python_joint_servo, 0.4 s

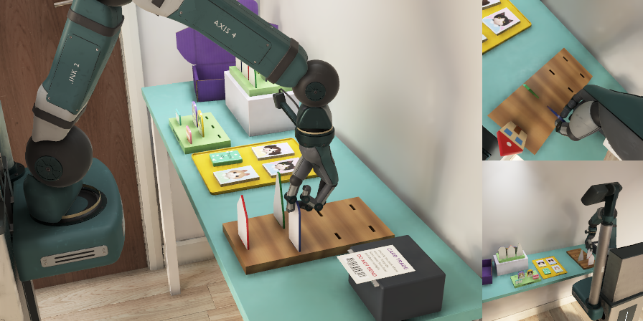R joints 22 18 109 54 -23, 439 -155 100, -60 -1 -80, 80 1 -60, 0, tips 16 45 120, 18 58 108, 6 44 74. Torso joints 478. Base. Camera 85 -1108 714, 24 86 -45, 96 -28 -4
arm.servo_j([0.389, 0.306, 1.894, 0.944, -0.401])
arm.gripper.move(0.000)
arm.move_thumb(0.016, 0.045, 0.120)
arm.move_index(0.018, 0.058, 0.108)
arm.move_middle(0.006, 0.044, 0.074)
torso.move(0.478)
base.move(0.000, 0.000, 0.000)

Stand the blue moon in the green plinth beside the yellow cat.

arm.servo_j([0.389, 0.259, 1.850, 1.036, -0.401])
arm.move_thumb(0.018, 0.053, 0.117)
arm.move_index(0.018, 0.057, 0.108)
